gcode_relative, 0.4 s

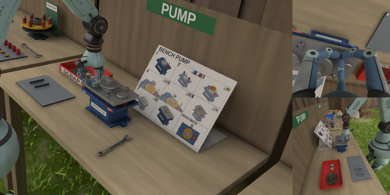R 399 -33 134, 0 0 -100, 26 97 0, 8, tips 0 -13 132, 11 5 131, -11 6 132. Base. Camera -324 -1022 758, 64 60 -48, 73 -68 12

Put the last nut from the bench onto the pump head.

G91 G1 X3.0 Y1.1 Z-0.9 A0.0 B0.0 C0.0 S0.0
M100 (thumb) 0.0 -1.1 1.4
M100 (index) -0.8 0.9 1.1
M100 (middle) 0.7 1.2 0.8
